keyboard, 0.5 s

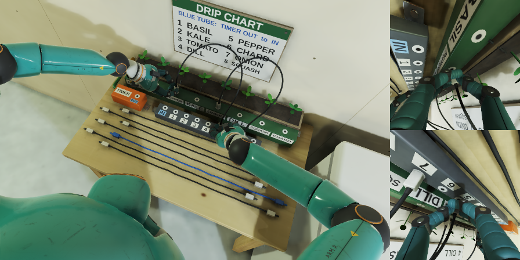R 122 788 437, -10 71 70, -89 25 -38, 0, tips 0 -8 145, 12 -4 142, -12 13 146. L -54 760 585, 67 72 21, -2 -26 97, 0, tips 0 10 145, 12 5 141, -12 -12 146. Base. Camera 1567, 3 88 48, 100 -3 0

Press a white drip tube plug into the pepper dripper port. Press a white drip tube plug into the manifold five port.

R> f11 w1 L> d1 f10 s1 thumb 0 -2 -2 index 0 2 -1 middle 0 2 -2
